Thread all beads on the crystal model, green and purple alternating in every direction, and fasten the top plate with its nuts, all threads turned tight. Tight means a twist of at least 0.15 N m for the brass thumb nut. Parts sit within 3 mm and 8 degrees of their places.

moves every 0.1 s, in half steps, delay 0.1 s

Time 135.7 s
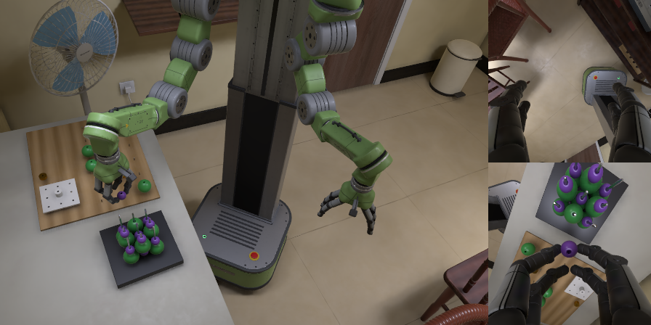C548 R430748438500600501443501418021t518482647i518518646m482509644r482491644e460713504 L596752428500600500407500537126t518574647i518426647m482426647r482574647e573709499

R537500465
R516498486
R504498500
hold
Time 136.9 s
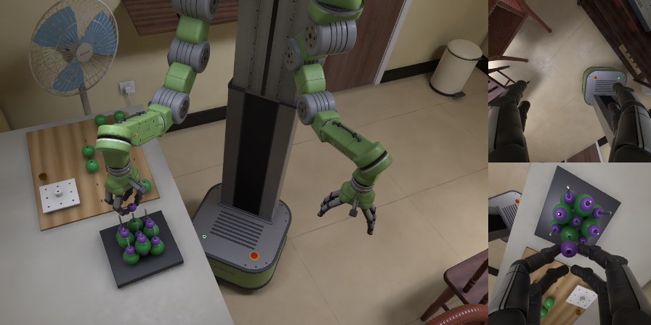C548 R437750431500600500440500420021t518482647i518518646m482509644r482491644e462714499 L596752429500600500407500537126t518574647i518426647m482426647r482574647e573709499

R499514502
R499512502
R501514503
R501518503
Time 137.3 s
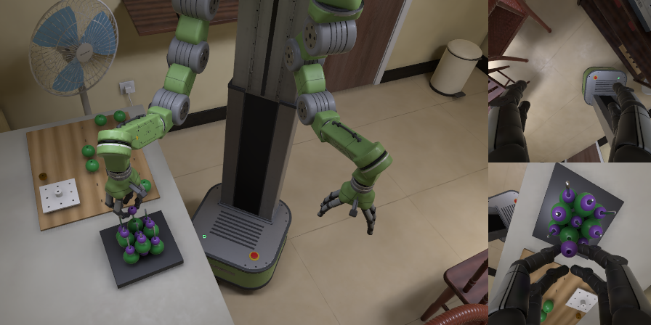C548 R437754431500600500440500420021t518482647i518518646m482509644r482491644e462716499 L596752428500600500407500537126t518574647i518426647m482426647r482574647e573709499

R501524503
R501532503
R499536502t500506498i500494498
R499528502t500502499i500498499
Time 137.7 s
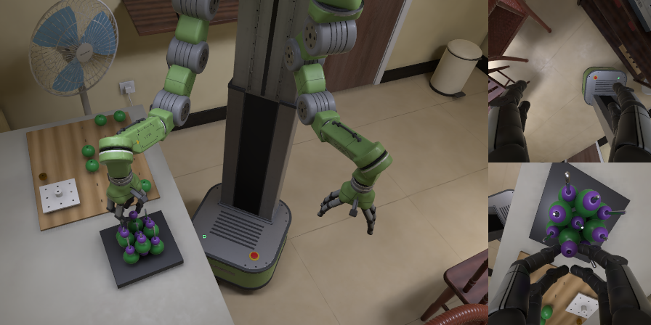C548 R437760431500600500440500420021t518482647i518518646m482509644r482491644e463718500 L596752429500600500407500537126t518574647i518426647m482426647r482574647e573709499

R501516503t500499500i500501500m500501500r500499500
Rt500498500i500501500m500502500r500498500
Rt500498500i500502500m500503500r500497500
Rt500498500i500502500m500503500r500497500
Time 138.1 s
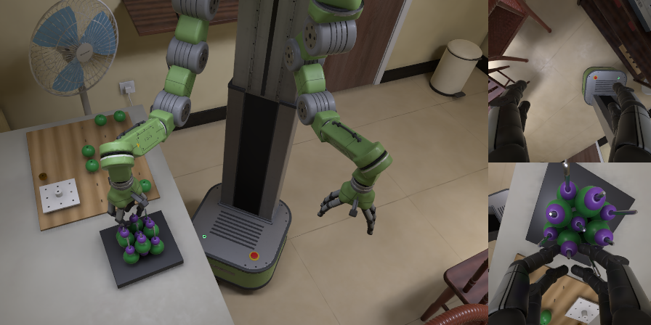C548 R437763431500600500440500420024t518480647i518520647m482510644r482490644e463719501 L596752428500600500407500537126t518574647i518426647m482426647r482574647e573709499

Rt500497500i500503500m500503500r500497500
Rt500499500i500501500m500508502r500493502
Rm500508502r500492502
R498500504m500507502r500493502
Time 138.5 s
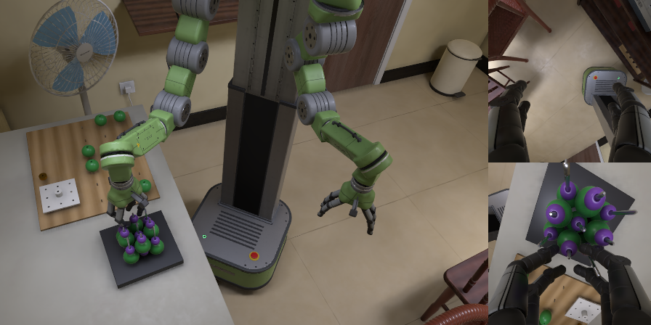C548 R437763431500600500440500420029t518477647i518522647m482515645r482484645e463719501 L596752428500600500407500537126t518574647i518426647m482426647r482574647e573709499

R497500505m500505501
Rm500503501r500497501
hold
hold
R501476503
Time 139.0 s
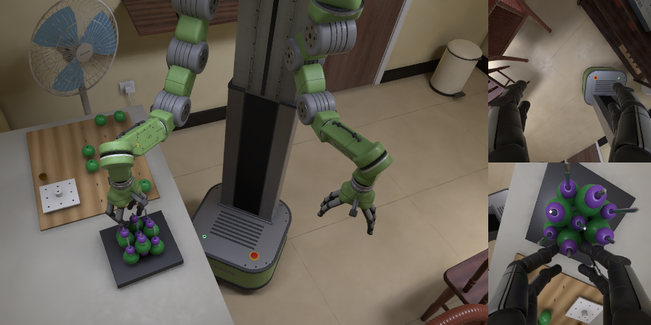C548 R437763431500600500440500420028t518478647i518522647m482521646r482479646e463719502 L596752428500600500407500537126t518574647i518426647m482426647r482574647e573709499

R501454503
R500436500
R502432505t500497500i500503500m500503500r500497500
R503442529500494500500t500494500i500506500m500506500r500494500
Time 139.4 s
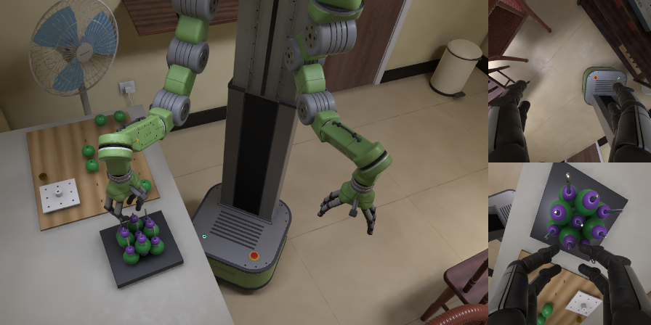C548 R437755431500600499440500420028t518478647i518522647m482522647r482478646e462717500 L596752428500600500407500537126t518574647i518426647m482426647r482574647e573709499

R503462558502484501500m500506500
R504488586503476499500
R506512603501470498500
R507538601501468498500
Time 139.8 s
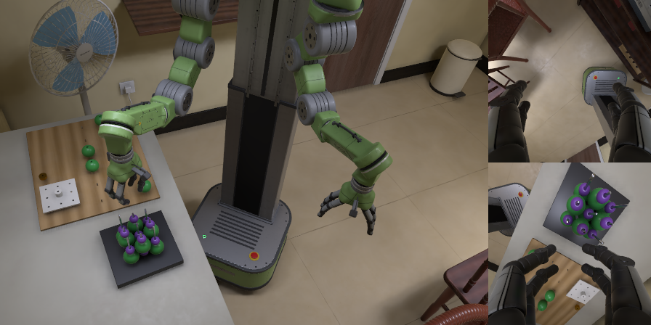C548 R437747442500600499449499414039t518472647i518527647m482527647r482473647e465713509 L596752428500600500407500537126t518574647i518426647m482426647r482574647e573708499

R506556596502468501500
R506568587502468501500
R504572582503468499500
R505568571503472499500
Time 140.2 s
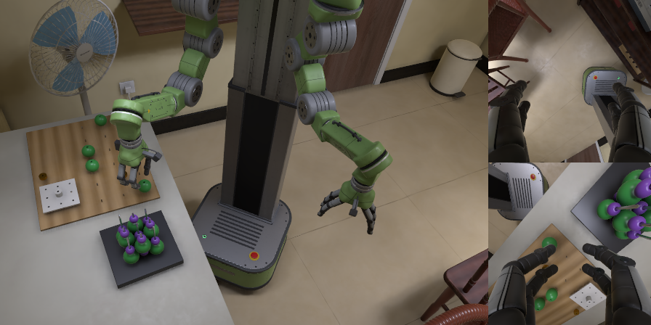C548 R439757463500600499471499404040t518472647i518528647m482528647r482472647e471721528 L596752429500600500407500537126t518574647i518426647m482426647r482574647e573709499

R505560559502476501500
R503548542500484500500
R503534524
R502518510
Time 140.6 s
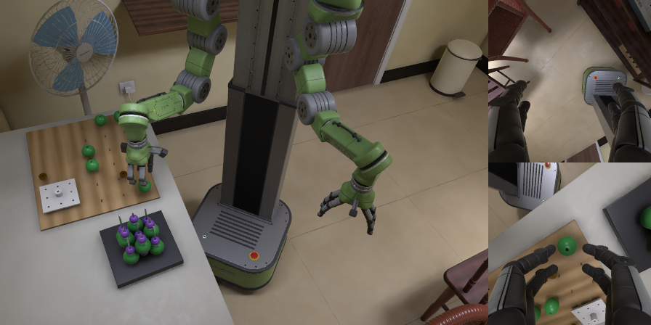C548 R439770475500600499489499401040t518472647i518528647m482528647r482472647e477727540 L596752429500600500407500537126t518574647i518426647m482426647r482574647e573709499

R500506504502500501500
hold
hold
R500510500
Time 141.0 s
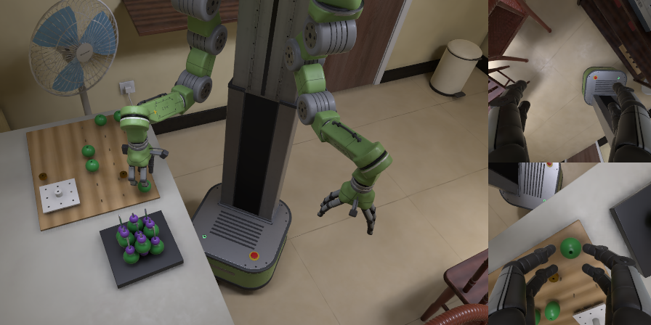C548 R439773476500600500489500401040t518472647i518528647m482528647r482472647e477727541 L596752428500600500407500537126t518574647i518426647m482426647r482574647e573709499

R501524498
R500536500
R502538501
R502532501
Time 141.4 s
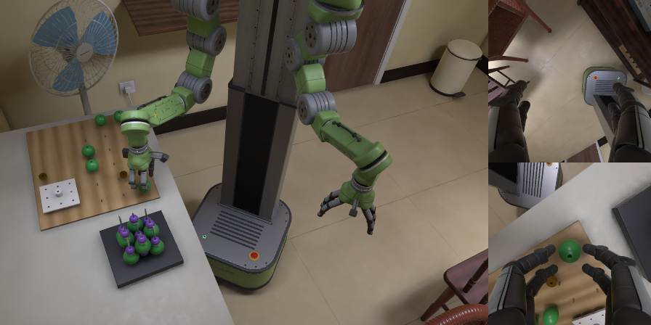C548 R439778476500600501489501401040t518472647i518528647m482528647r482472647e477729541 L596752429500600500407500537126t518574647i518426647m482426647r482574647e573709499

R499522502t500503500i500497500m500497500r500503500
R501514503t500509500i500492500m500492500r500508500
R501510503t500502500i500497500m500497500r500503500
Rt500506498i500491498m500491498r500509498
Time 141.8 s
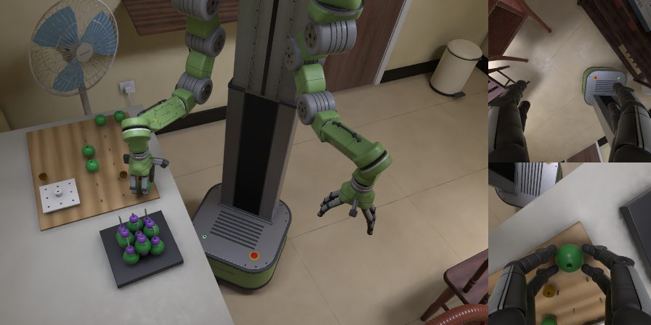C548 R440783476500600500489500401034t518475647i518525647m482525647r482475647e478730542 L596752428500600500407500537126t518574647i518426647m482426647r482574647e573709499

Rt500510496i500485495m500485495r500515495
Rt500513496i500482494m500481494r500518494
Rm500483494
hold
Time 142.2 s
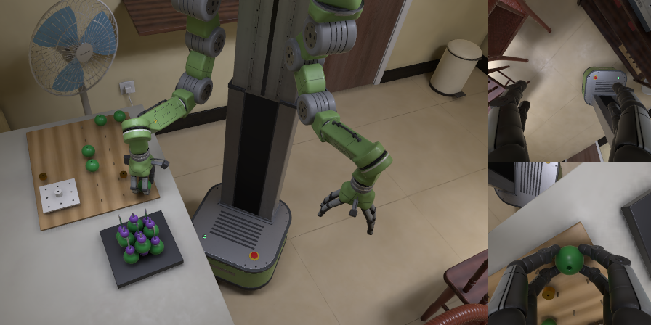C548 R440784476500600500489500401025t519480646i518520646m482520646r482479646e478730542 L596752428500600500407500537126t518574647i518426647m482426647r482574647e573709499

hold
R501484503
R501464503
R500438500500494500500
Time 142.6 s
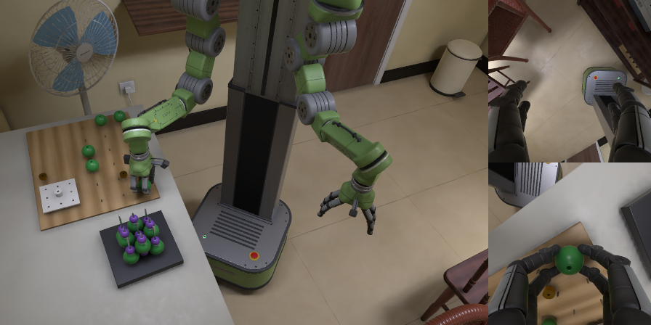C548 R440783476500600500489500401025t519480646i518520646m482520646r482479646e478730542 L596752428500600500407500537126t518574647i518426647m482426647r482574647e573709499

R502418492500488500500
R507406470500478500500
R512404448500468500500
R516408427500464500500
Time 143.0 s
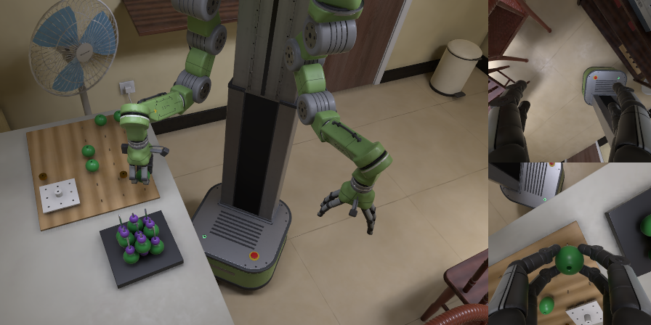C548 R440767473500600500498500400025t519480646i518520646m482520646r482479646e476726538 L596752429500600500407500537126t518574647i518426647m482426647r482574647e573709499

R518418415501464498500
R519432404501464498500
R521448400500466500500
R522468403498468499500
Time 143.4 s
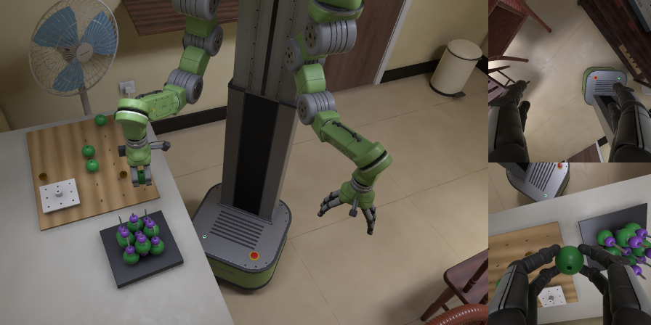C548 R444749455500600500525500403025t519480646i518520646m482520646r482479646e470714522 L596752428500600500407500537126t518574647i518426647m482426647r482574647e573709499

R520486411498472499500
R516498432497482501500
R511500454497492501500
R504500480
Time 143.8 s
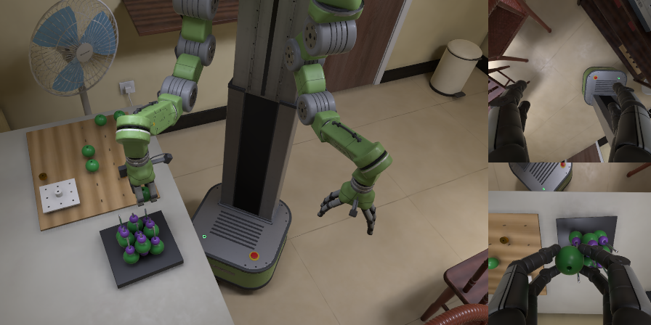C548 R449745435500600501544501410025t519480646i518520646m482520646r482479646e468709505 L596752428500600500407500537126t518574647i518426647m482426647r482574647e573709499

hold
hold
R500500504498500499500
hold
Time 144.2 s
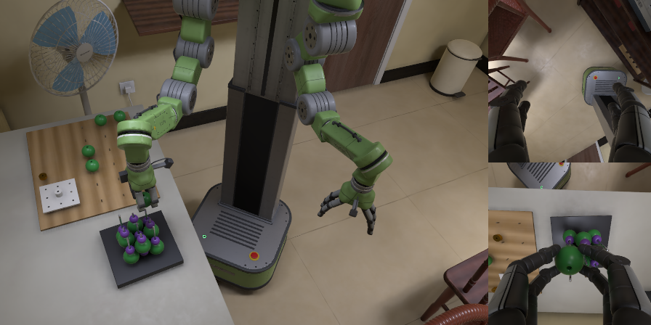C548 R449746432500600500545500411025t519480646i518520646m482520646r482479646e468709503 L596752429500600500407500537126t518574647i518426647m482426647r482574647e573709499

R499506502
R499516502
R499520502
R499516502m501485495r501517494e502506501
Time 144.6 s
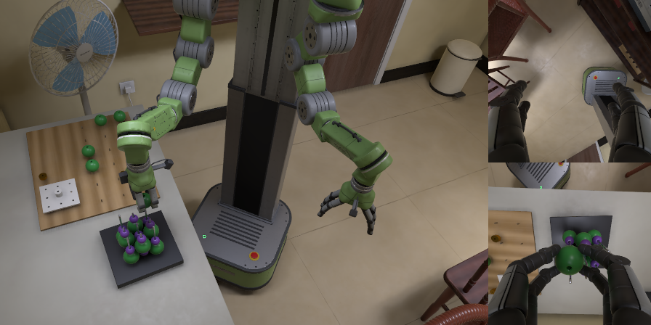C548 R449748432500600500545500411025t519480646i518520646m482520646r482479646e468710503 L596752428500600500407500537126t518574647i518426647m482426647r482574647e573709499

R501514503e502502501
R500514504e501504503
R500518504e501508503
R499522502
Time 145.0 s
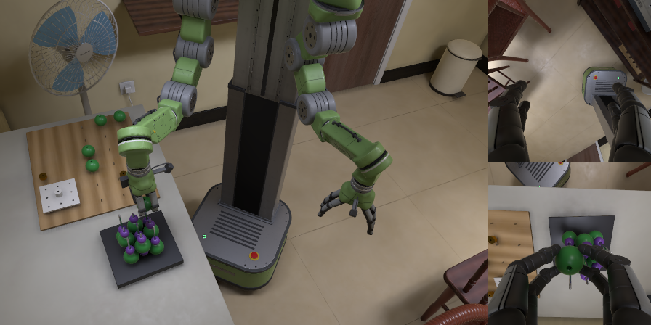C548 R449751432500600500545500411025t519480646i518520646m482520646r482479646e468711504 L596752428500600500407500537126t518574647i518426647m482426647r482574647e573708499

R499528502
R500534500
R501532503t500505499i500492498m500492498r500509498
R501520503t500499500i500499500m500499500r500501500
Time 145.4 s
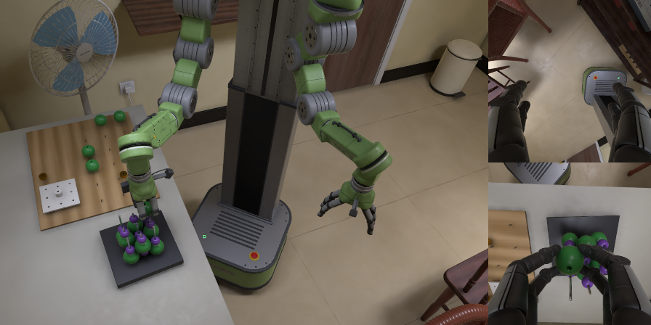C548 R449758432500600500545500411025t519480646i518520646m482520646r482479646e468714504 L596752428500600500407500537126t518574647i518426647m482426647r482574647e573709499

R501508503i500501500m500501500r500499500
Rt500499500i500501500m500501500r500499500
Rt500498500i500502500m500502500r500499500
Rt500497500i500503500m500502500r500498500
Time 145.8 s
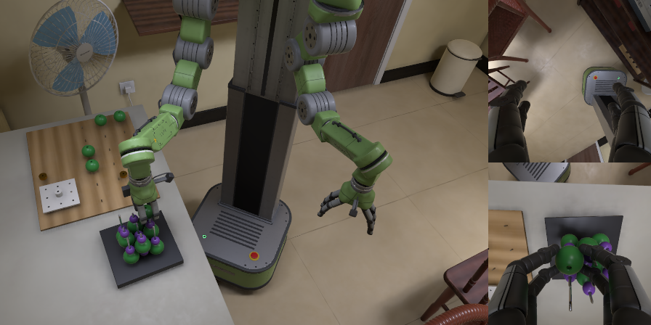C548 R449761432500600500545500411029t519478646i518522646m482522646r482477646e468716505 L596752428500600500407500537126t518574647i518426647m482426647r482574647e573709499

Rt500496499i500504499m500504499r500496499
hold
Rt500499500i500502500m500503500r500498500
R499492502t500499501i500502501m500502501r500498501
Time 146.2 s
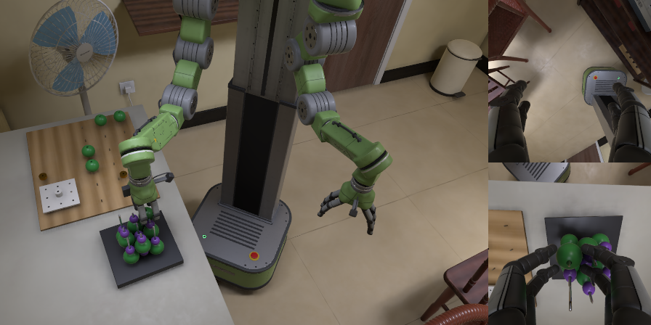C548 R449761432500600500545500411036t519474645i518526646m482525646r482474646e468716505 L596752428500600500407500537126t518574647i518426647m482426647r482574647e573709499

R499478502
R498462504t499499501
R500448504m500501500
R492444511
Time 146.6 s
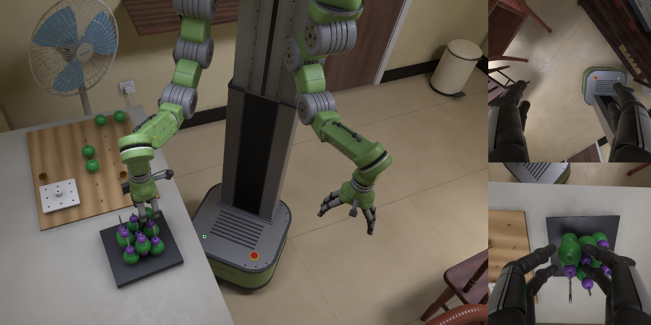C548 R449756432500600500545500411039t519472647i518528646m482527646r482472647e468714504 L596752428500600500407500537126t518574647i518426647m482426647r482574647e573709499

R471454534
R448470559
R431492579
R421512589
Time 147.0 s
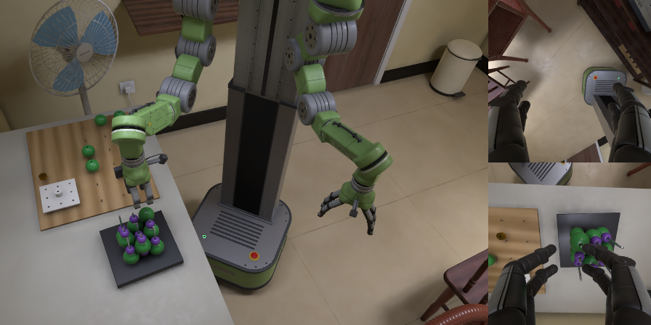C548 R443747439500600499545499411040t518472647i518528646m482528646r482472647e467710508 L597752428500600500407500537126t518574647i518426647m482426647r482574647e573709499

R419526593
R420532591
R421540589
R424544588
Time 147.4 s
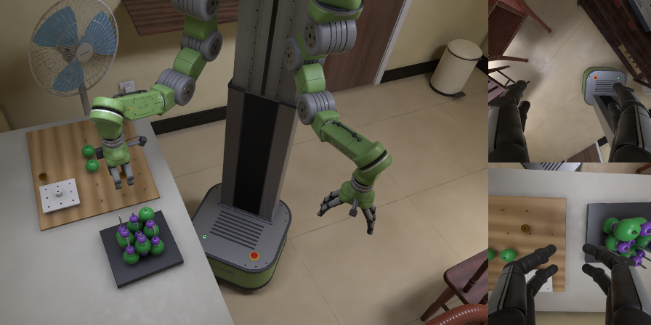C548 R426751458501600499545499411040t518472647i518528646m482528646r482472647e464713520 L596752429500600500407500537126t518574647i518426647m482426647r482574647e573709499

R424544588
R424542588
R424544588
R425542585
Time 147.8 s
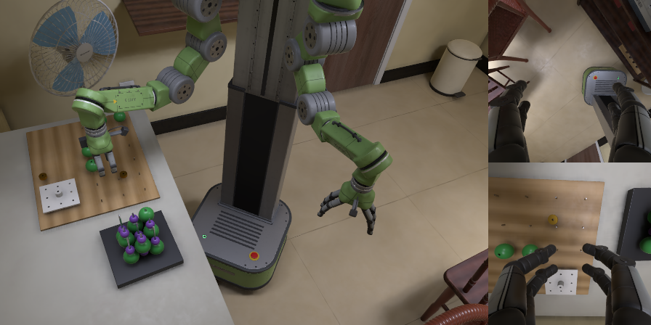C548 R409760476501600499545499411040t518472647i518528646m482528646r482472647e462718528 L596752428500600500407500537126t518574647i518426647m482426647r482574647e573709499

R431540579
R443540565
R463536544
R481526524
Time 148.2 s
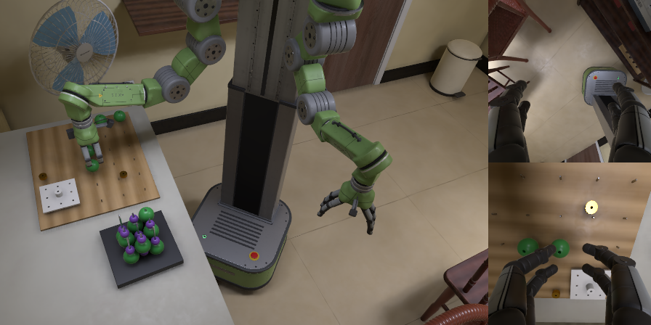C548 R394769492501600499545499411040t518472647i518528646m482528646r482472647e459720532 L596752429500600500407500537126t518574647i518426647m482426647r482574647e573709499

R493512510
hold
hold
hold
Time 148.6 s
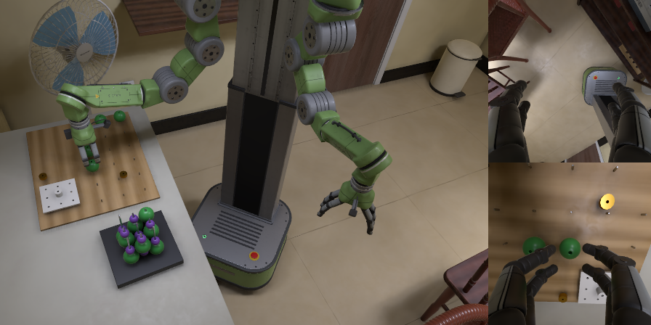C548 R392773495500600500545500411040t518472647i518528646m482528646r482472647e458721533 L596752429500600500407500537126t518574647i518426647m482426647r482574647e573709499

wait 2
R502500501
hold
R502498501500498500500
hold
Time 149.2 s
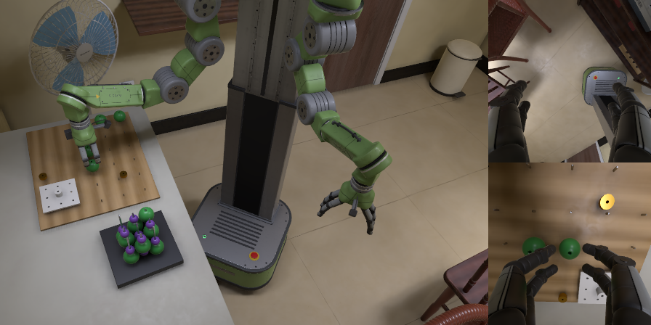C548 R392773495500600500545500411040t518472647i518528646m482528646r482472647e458721533 L596752429500600500407500537126t518574647i518426647m482426647r482574647e573709499

hold
R500512500
R500526500
R499534502
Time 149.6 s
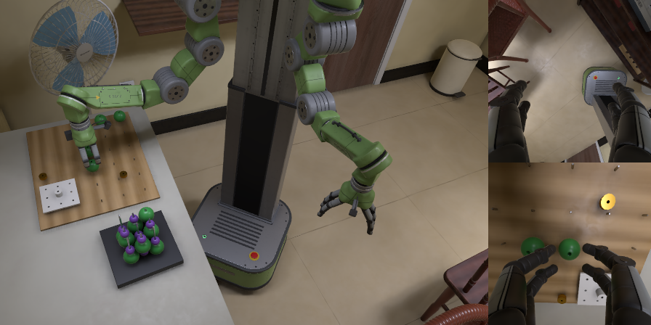C548 R392775495500600500546500411040t518472647i518528646m482528646r482472647e458722533 L596752429500600500407500537126t518574647i518426647m482426647r482574647e573709499

R501538503
R501532503
R502524501t500504500i500497500m500498500r500503500
R502514501t500506500i500492500m500492500r500508500
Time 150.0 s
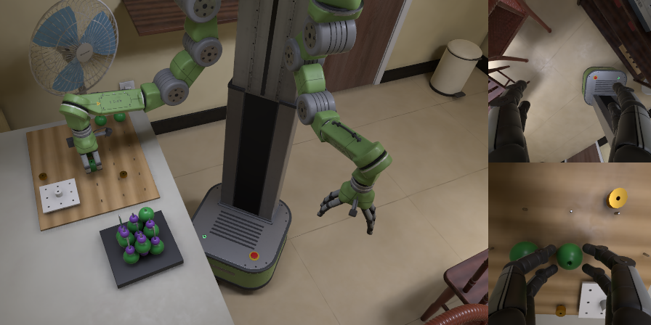C548 R392782495500600500546500411039t518472647i518528646m482528646r482472647e459724533 L596752429500600500407500537126t518574647i518426647m482426647r482574647e573709499

R502510501t500506500i500494500m500490500r500507500
Rt500506500i500495500m500495500r500505500
Rt500502499i500499499m500499499r500502499
Rt500506497i500491497m500493497r500508497
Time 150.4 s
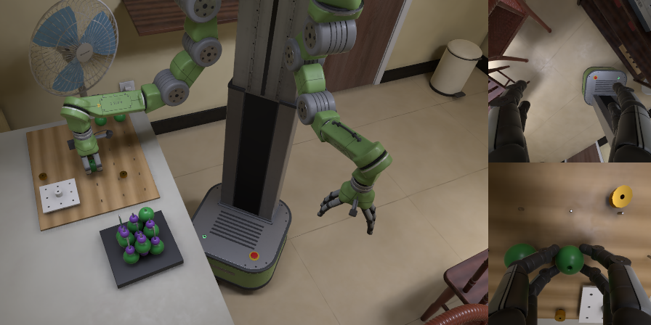C548 R392784495500600500546500411029t518478647i518523647m482522647r482478647e459724533 L596752429500600500407500537126t518574647i518426647m482426647r482574647e573709499

Rt500511496i500485495m500485495r500514495
Rt500509497i500487496m500487496r500512496
hold
R501496503t500509497i500487496r500512496
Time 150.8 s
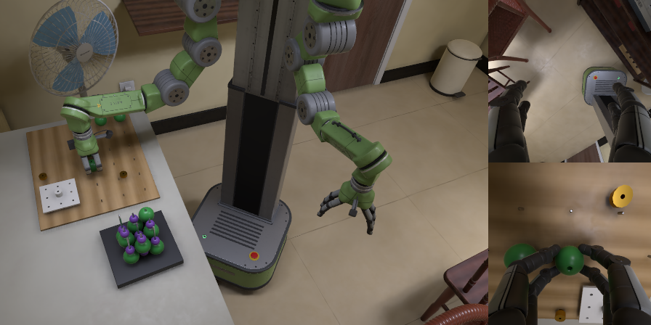C548 R392785495500600500546500411026t519479646i518521646m482521646r482480646e459724533 L596752429500600500407500537126t518574647i518426647m482426647r482574647e573709499

R501482503m500488496
R502464501r500513496
R504438497i500487496m500487496
R512420490t499510497i500485495m500486495r500514495
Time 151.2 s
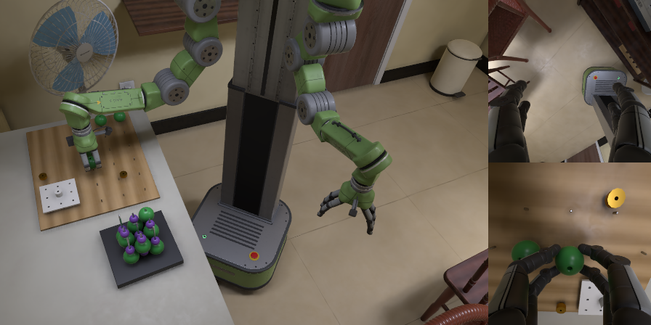C548 R392779495500600500546500411025t519480646i518521646m482521646r482480646e459723533 L596752429500600500407500537126t518574647i518426647m482426647r482574647e573709499

R529416466t499510497i500484495m500486495r500515495
R551424439t499510496i500484494m500485494r500516494
R565440421m500485495
R573452414
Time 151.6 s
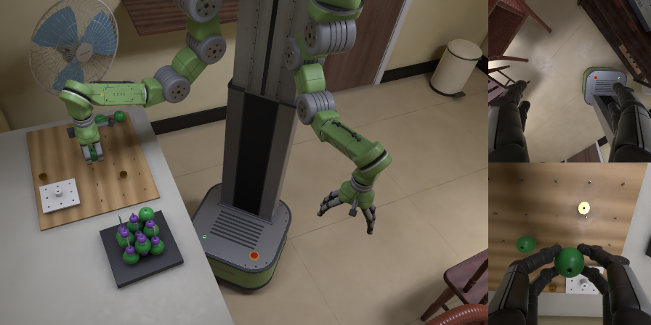C548 R399762486499600500546500411022t519481646i518519646m482519645r482481645e460719531 L596751429500600500407500537126t518574647i518426647m482426647r482574647e573709499

R575458413
R575458411e507472465 Le500502500
R575458411
R574458412
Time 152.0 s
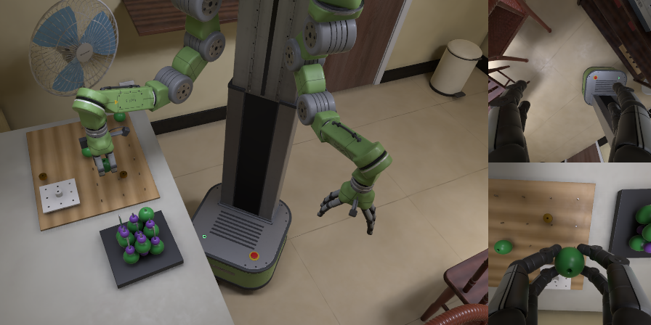C548 R415753466499600500546501411022t519481646i518519646m482519645r482481645e462715524 L596751428500600500407500537126t518574647i518426647m482426647r482574647e573709499

R575462411
R576468409498502499500
R576478409
R577488410
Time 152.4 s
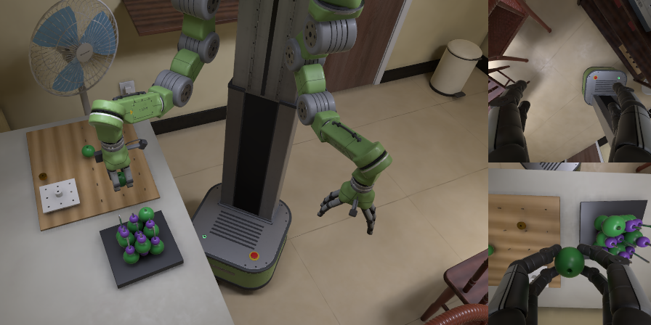C548 R431746447499600501545501411022t519481646i518519646m482519645r482481645e463710514 L596752429500600500407500537126t518574647i518426647m482426647r482574647e573709499

R578494408
R576500409
R570502415
R564502426
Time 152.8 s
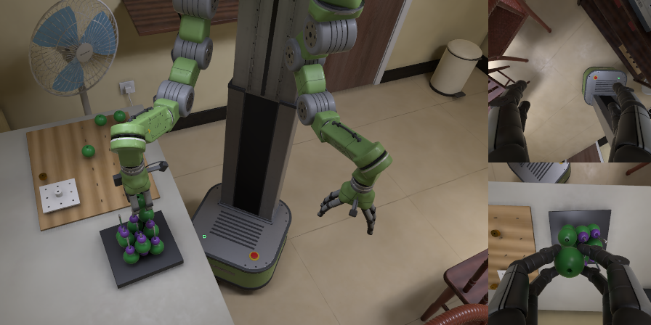C548 R448745427500600501545501411022t519481646i518519646m482519645r482481645e466707499 L596752428500600500407500537126t518574647i518426647m482426647r482574647e573709499

R548500444
R530500464
R515498485
hold
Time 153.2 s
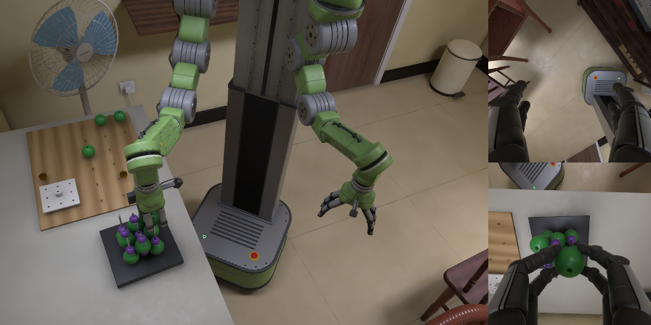C548 R458746415500600501545501411022t519481646i518519646m482519645r482481645e470705489 L597752428500600500407500537126t518574647i518426647m482426647r482574647e573709499

R498498504
hold
hold
hold
R499506502
